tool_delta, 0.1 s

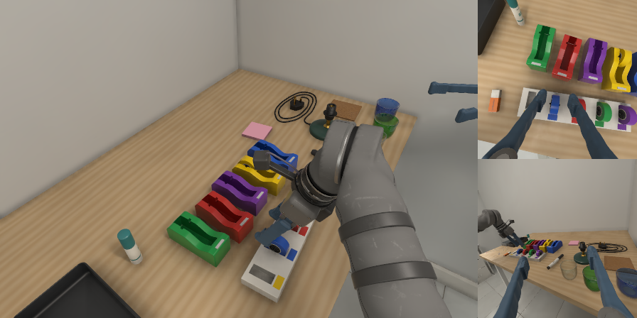R 503 381 625, -100 7 5, 5 2 100, 124. L 48 475 333, -36 91 21, 50 0 87, 46. Camera 562, -2 66 75, 100 3 0

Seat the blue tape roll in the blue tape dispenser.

R500500500 L498500505500500500500
